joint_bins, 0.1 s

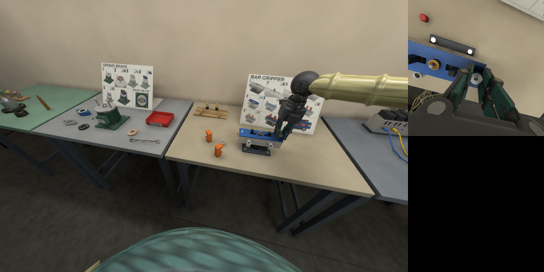R joints 124 48 61 111 -70 -80 -126, 685 -212 114, 0 0 -100, 4 -100 0, 21. Torso joints 535. Base. Camera 131 19 531, 72 18 -67, 24 -97 0

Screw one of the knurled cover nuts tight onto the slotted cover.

132 126 123 128 130 131 167 0 128 128 128 128
